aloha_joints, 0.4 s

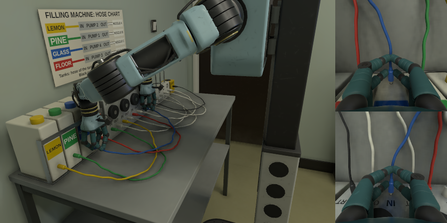R joints 60 36 -81 70 71 -76 -57, 516 -228 57, -6 -1 -100, -4 100 -1, 0, tips 19 -2 130, 19 7 131, -19 12 130, -19 -11 130. L joints 59 32 -80 69 70 -77 -54, 517 199 56, -6 0 -100, 3 100 0, 0, tips 19 3 131, 19 -7 131, -19 -12 130, -19 11 130. Torso joints 802. Base. Camera -61 815 501, 39 -85 -37, -92 -40 -5
[1.033, 0.560, -1.400, 1.212, 1.221, -1.346, -0.947, 0.00, 0.019, 0.003, 0.131, 0.019, -0.007, 0.131, -0.019, -0.012, 0.130, -0.019, 0.011, 0.130, 1.042, 0.624, -1.413, 1.229, 1.243, -1.334, -0.991, 0.00, 0.019, -0.002, 0.130, 0.019, 0.007, 0.131, -0.019, 0.012, 0.130, -0.019, -0.011, 0.130, 0.802, 0.000, 0.000, 0.000]

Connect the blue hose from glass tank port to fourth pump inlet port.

[1.033, 0.565, -1.401, 1.223, 1.201, -1.323, -0.937, 0.00, 0.018, -0.029, 0.106, 0.019, 0.037, 0.091, -0.019, 0.030, 0.095, -0.019, -0.031, 0.096, 1.028, 0.665, -1.416, 1.306, 1.181, -1.269, -0.938, 0.00, 0.019, 0.029, 0.106, 0.019, -0.037, 0.089, -0.019, -0.032, 0.093, -0.019, 0.032, 0.093, 0.802, 0.000, 0.000, 0.000]
